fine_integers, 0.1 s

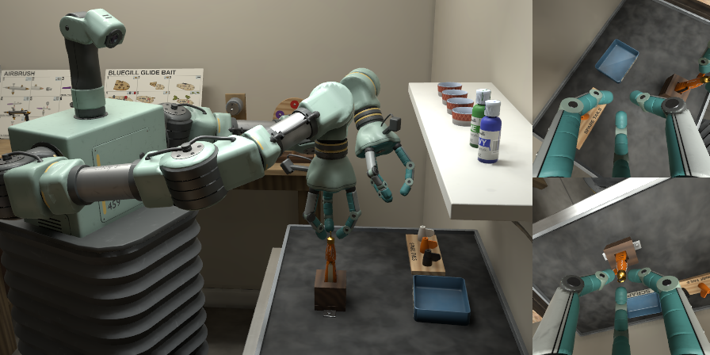R 521 107 159, 0 0 -100, 45 89 0, 22, tips 0 -19 147, 16 9 147, -16 9 147. L 578 277 184, 49 -37 -79, -20 -93 31, 28, tips 0 22 147, 19 -11 147, -19 -11 147. Base. Camera 995 -869 667, -50 79 -35, 85 52 -3
52079,10748,15852,7220,30572,-56,2179,0,-1906,14681,1633,940,14666,-1633,926,14665,57832,27699,18418,26705,-1501,7633,2815,0,2222,14659,1882,-1101,14670,-1918,-1120,14671,0,0,0

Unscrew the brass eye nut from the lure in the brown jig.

52091,10719,15324,2759,31296,-72,2224,0,-1981,14679,1667,950,14679,-1668,938,14678,57800,27720,18433,26704,-1504,7637,2855,0,2229,14658,1935,-1058,14683,-1944,-1148,14683,25,-9,-1
